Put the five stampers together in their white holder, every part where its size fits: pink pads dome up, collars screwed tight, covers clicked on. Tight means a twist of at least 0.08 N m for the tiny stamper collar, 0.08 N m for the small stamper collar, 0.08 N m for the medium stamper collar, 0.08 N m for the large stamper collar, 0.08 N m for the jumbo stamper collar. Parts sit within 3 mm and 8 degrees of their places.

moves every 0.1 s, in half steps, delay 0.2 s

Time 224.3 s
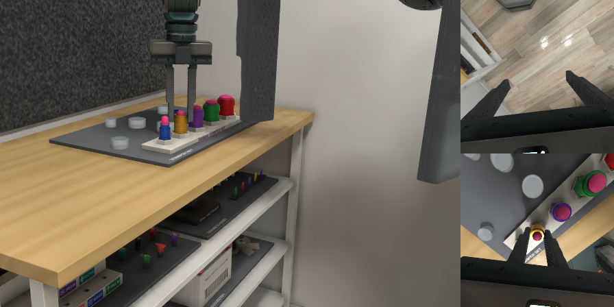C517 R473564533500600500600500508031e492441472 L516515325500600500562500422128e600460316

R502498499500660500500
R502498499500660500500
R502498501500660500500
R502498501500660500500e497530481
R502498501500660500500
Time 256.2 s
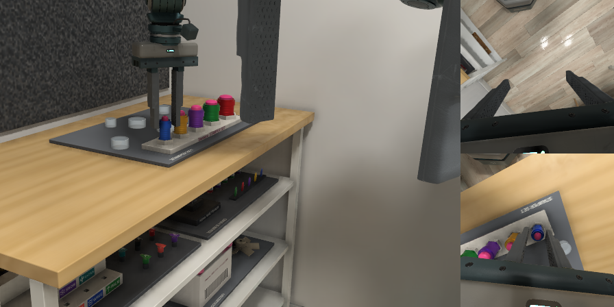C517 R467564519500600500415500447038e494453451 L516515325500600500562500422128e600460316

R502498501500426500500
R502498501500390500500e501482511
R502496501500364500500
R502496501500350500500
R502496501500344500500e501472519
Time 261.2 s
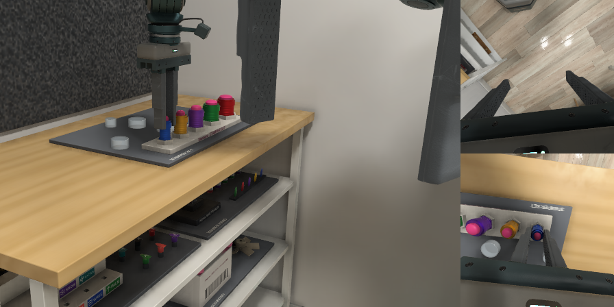C517 R467564519500600500453500412027e494451453 L516515325500600500562500422128e600460316

hold
hold
hold
R502486499
R502472499
R502450501
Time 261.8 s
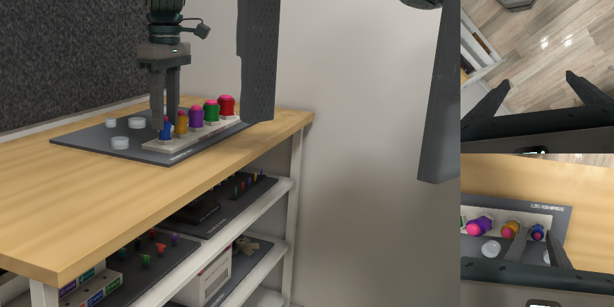C517 R466564519500600500452500412041e494452453 L516515325500600500562500422128e600460316

R503432505500500500505
R500436529500502500500e507466514
R499454560500506500511e491478543
R493482602500512500500e468500580
R489506634500516500507e452524609
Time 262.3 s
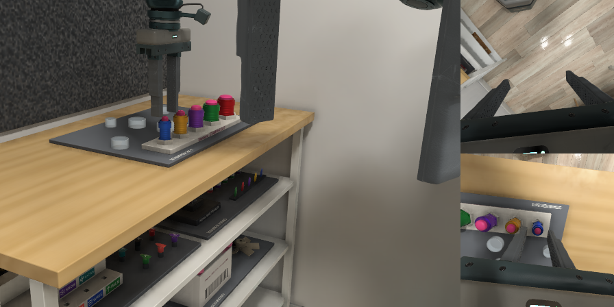C517 R466556520500600500452500412046e496447452 L516515325500600500562500422128e600460316

R487528650500516500500e447538629
R489546650500516500500
R493558627502514501500
R496566594
R497560557501506502500
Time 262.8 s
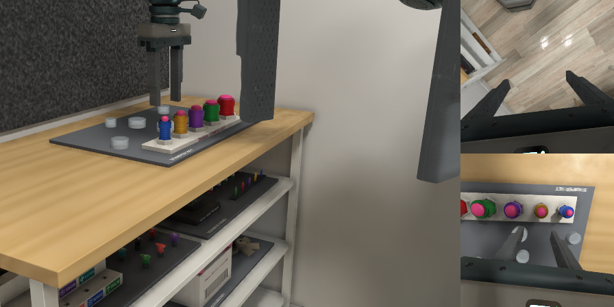C517 R464557543500600499445500417060e488449472 L516515325500600500562500422128e600460316

R500548529501504502503
R501530513
hold
hold
hold
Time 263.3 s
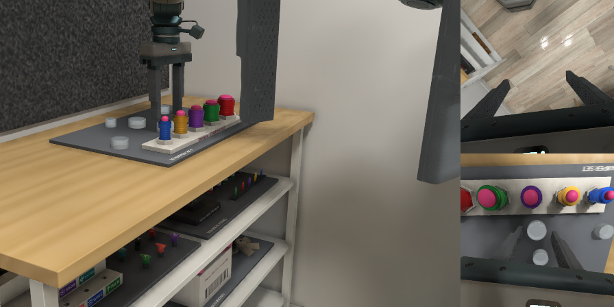C517 R463568555500600500441500420063e484458484 L516515325500600500562500422128e600460316

hold
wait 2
R504504499
R504512499
R502522499
R502528501
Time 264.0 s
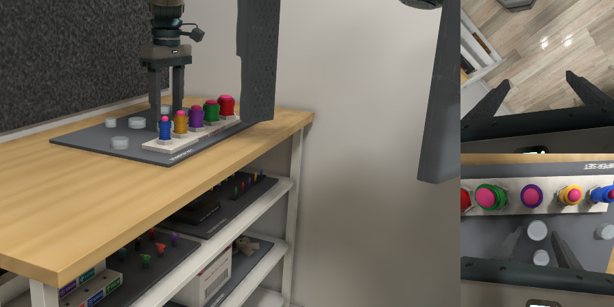C517 R463569555500600500440500420063e484459485 L516515325500600500562500422128e600460316

R502526501
R502520501
hold
R502504499
hold
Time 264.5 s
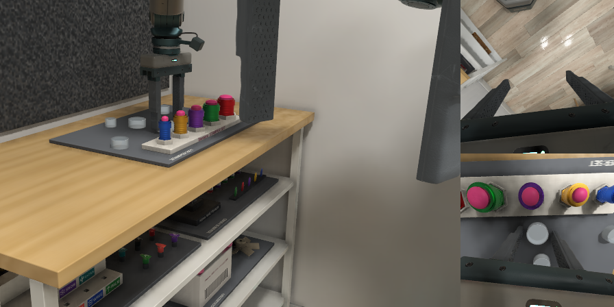C517 R463574556500600500440500420063e483462486 L516515325500600500562500422128e600460316

R502498501500500500460
R502498501500500500460
R502498501500500500460
R502498501500500500490
R502498499500500500490
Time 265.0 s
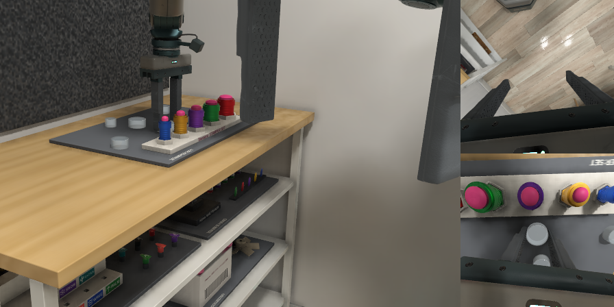C517 R463575556500600500440500420046e483463486 L516515325500600500562500422128e600460316

R502498499500500500490
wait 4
R502484501
R506466502
R512434507
R526406517e514438502
R552390537e517426513
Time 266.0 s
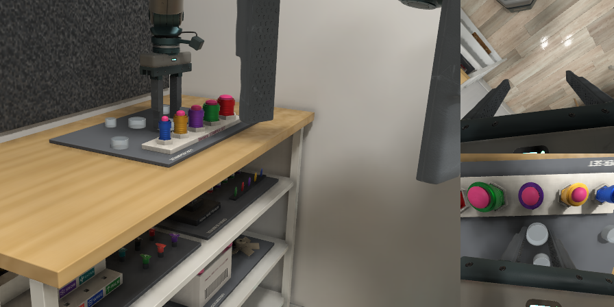C517 R463572556500600500440500420046e483462485 L516515325500600500562500422128e600460316

R580388559
R607406578
R621428590
R628458594
R627482592e511478592
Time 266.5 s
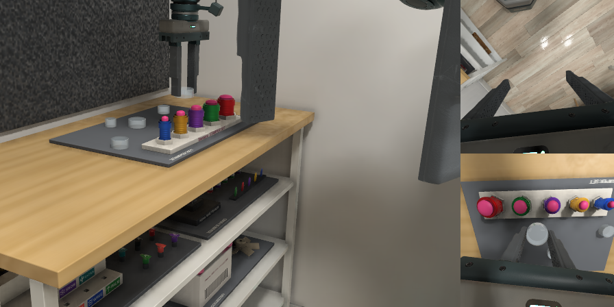C517 R475553565499600500440500420046e486449489 L516515325500600500562500422128e600460316

R609506579
R589522563
R559532541
R534530521
R514522508
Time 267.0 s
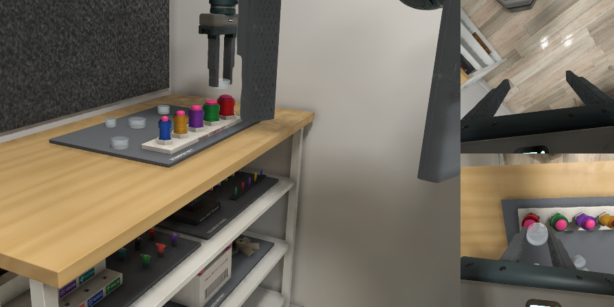C517 R496552581500600500440500420046e488444506 L516515325500600500562500422128e600460316

hold
hold
hold
hold
hold
R502500501
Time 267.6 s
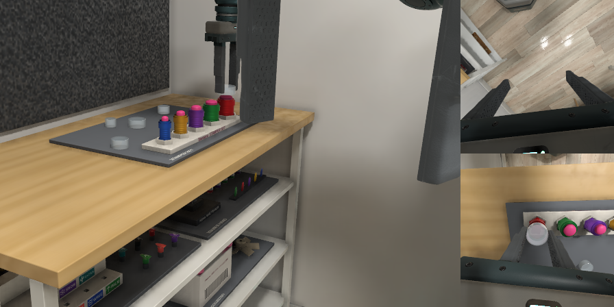C517 R498556583500600500440500420046e488446510 L516515325500600500562500422128e600460316

R502502501
R502506501
R502510501
R502512501
R502512501
R504512501
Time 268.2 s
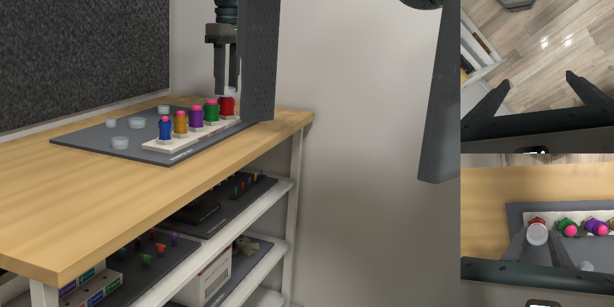C517 R498557583500600500440500420046e488447510 L516515325500600500562500422128e600460316

R504512501
R502512499
R502510499
R502508499
hold
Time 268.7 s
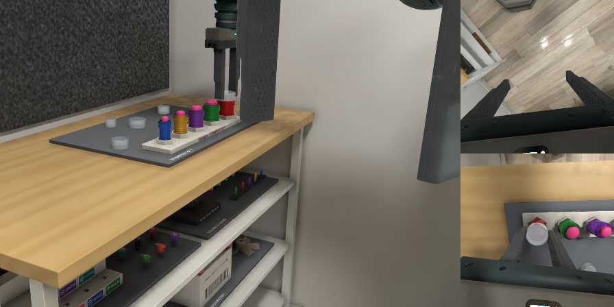C517 R498560583500600500440500420046e487448511 L516515325500600500562500422128e600460316

hold
hold
R502498501
hold
hold
hold
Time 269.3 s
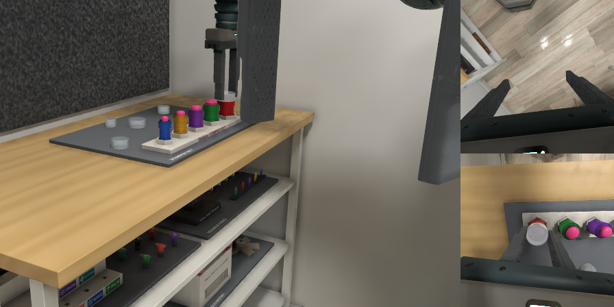C517 R498560583500600500440500420046e487448512 L516515325500600500562500422128e600460316

hold
hold
hold
hold
R502498499500500500515
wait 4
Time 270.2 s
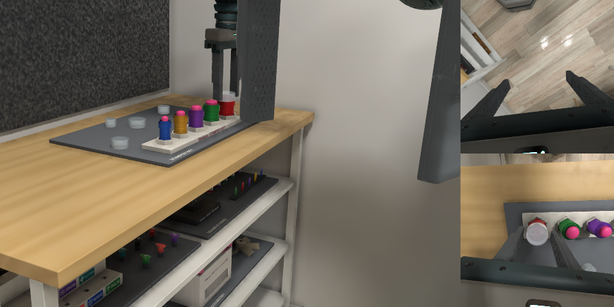C517 R498560583500600500440500420061e487448511 L516515325500600500562500422128e600460316

R504492501
R504482501
R504464501
R502442501
R485438494
R459448483
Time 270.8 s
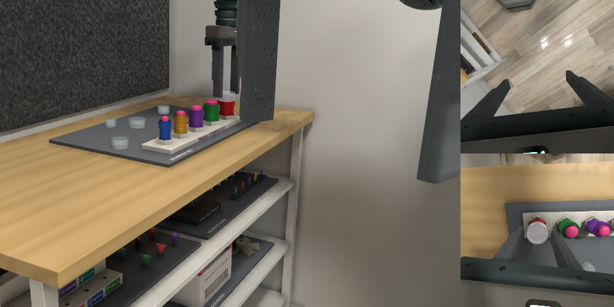C517 R498557583500600500440500420061e487448511 L516515325500600500562500422128e600460316

R425468472
R391488458500500500497
R366502450
R353512446e485536446
R350522443
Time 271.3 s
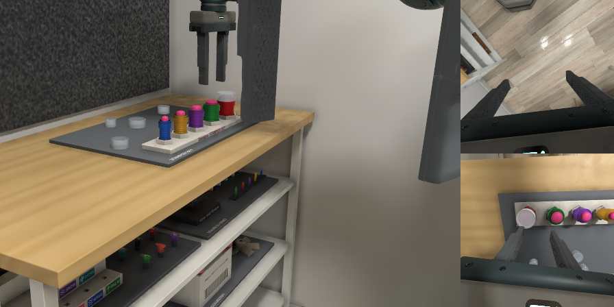C517 R489550579501600500440500420059e487446503 L516515325500600500562500422128e600460316

R350530443
R357540445
R366550450
R389560458
R418566468
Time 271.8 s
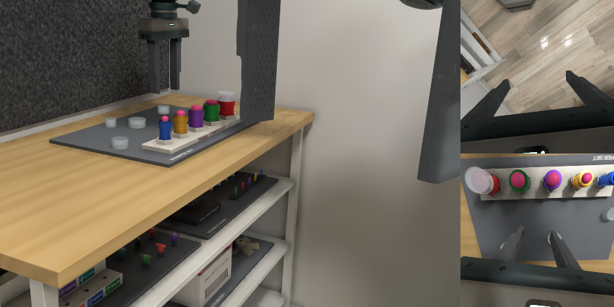C517 R458555568501600500440501420058e484455494 L516515325500600500562500422128e600460316

R447560480
R473548491499500504500
R491532495
hold
hold
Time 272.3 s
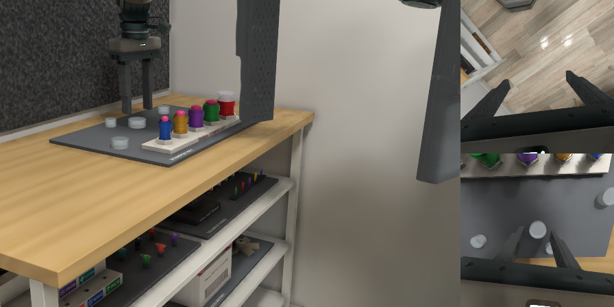C517 R444567563501600500440501420058e482467494 L516515325500600500562500422128e600460316

hold
hold
R502504501
R502512501
R502520501
R502526501
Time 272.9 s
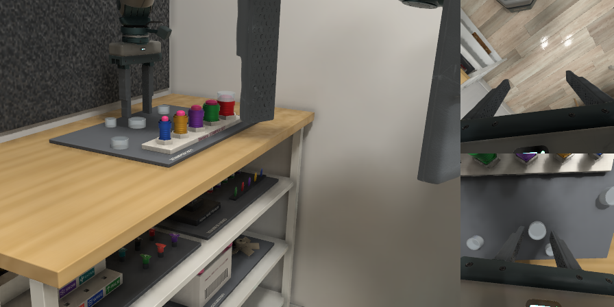C517 R444569563500600500440500420058e481468494 L516515325500600500562500422128e600460316

R502526501
R502522499
hold
hold
hold
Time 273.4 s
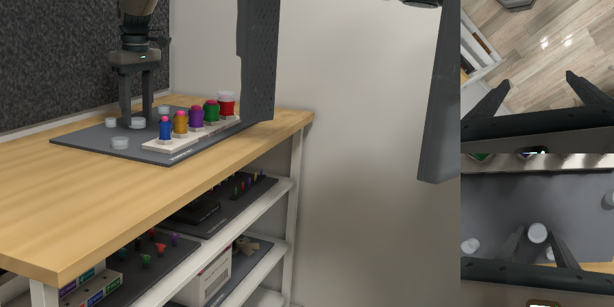C517 R444573563500600500440500420058e481471495 L516515325500600500562500422128e600460316

R502498501500500500460
R502498501500500500460
R502498501500500500460
R502498501500500500490
R502498501500500500490
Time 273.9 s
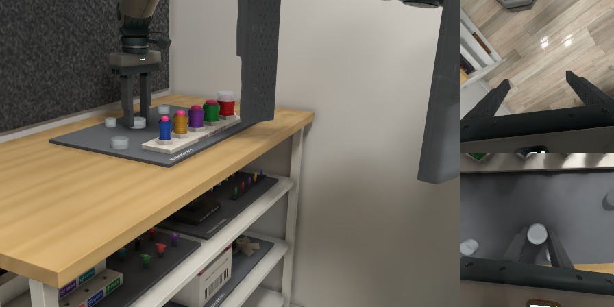C517 R444575563500600500440500420042e481472495 L516515325500600500562500422128e600460316

R502498501500500500490
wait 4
R504484499
R506466500e503474497
R516432500e507448489
R535404501e511428480
R568388502
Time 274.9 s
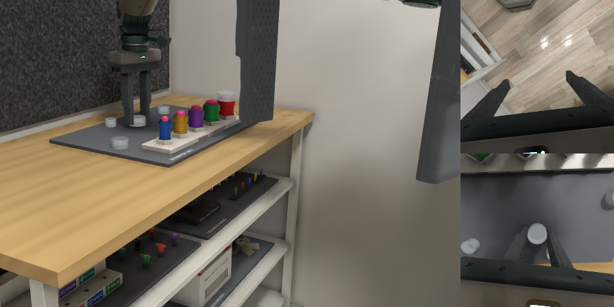C517 R444572563500600500440500420042e481471495 L516515325500600500562500422128e600460316

R602388505
R633406507
R653428508
R662456506
R662482506
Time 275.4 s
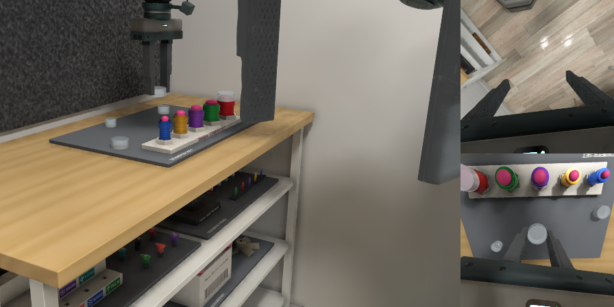C517 R456555563499600500440500420042e484454490 L516515325500600500562500422128e600460316

R642506505e511468507
R615524504
R576532504
R543532501
R518522501
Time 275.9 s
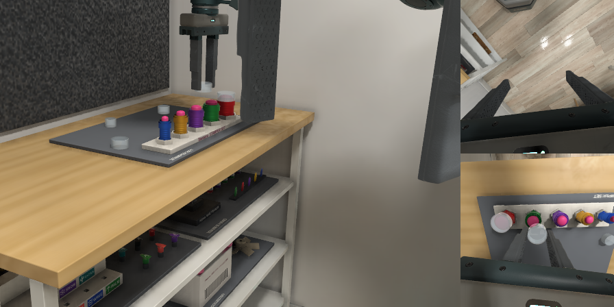C517 R486552565499600500440500420042e488444491 L516515325500600500562500422128e600460316

hold
R504502499
hold
hold
hold
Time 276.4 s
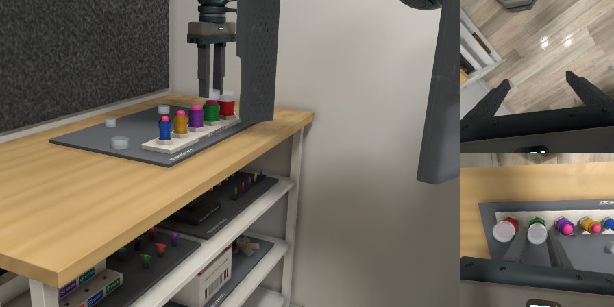C517 R489555565500600500440500420042e487445492 L516515325500600500562500422128e600460316

R502498501
R502500501
R504504501
R504508501
R504510501
R502512501
R502512499
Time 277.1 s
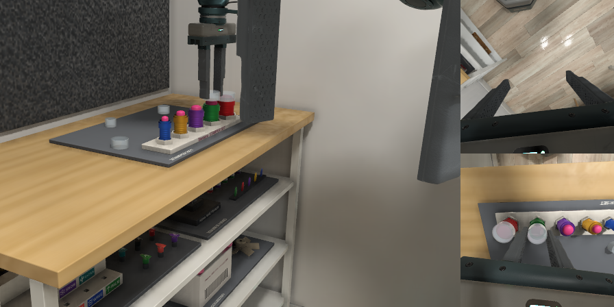C517 R489556565500600500440500420042e487445493 L516515325500600500562500422128e600460316

R502512499
R502512499
R502512501
R502510501
R502508501
